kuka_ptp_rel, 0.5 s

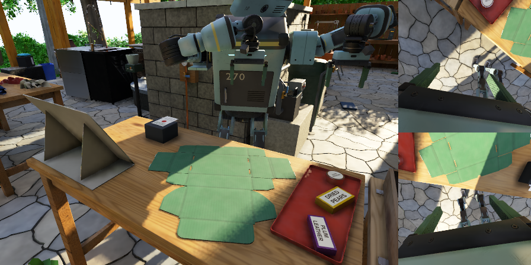R joints 119 10 -71 108 101 -107 100, 367 10 297, -1 0 -100, 0 -100 0, 110. L joints 31 113 8 131 117 -85 40, 326 378 292, 0 0 -100, 0 -100 0, 110. Torso joints 424. Base. Camera 1336 7 511, -89 -18 -42, -19 98 -1

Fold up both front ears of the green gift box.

R: PTP_REL {A1 1.92, A2 6.46, A3 -5.13, A4 3.73, A5 1.09, A6 5.58, A7 -3.58}
R: GRIP(80.0)
L: PTP_REL {A1 -0.32, A2 0.08, A3 0.15, A4 -0.23, A5 0.00, A6 0.08, A7 -0.15}
SET_base({forward 1.7, left 1.9, turn_left 0.31})
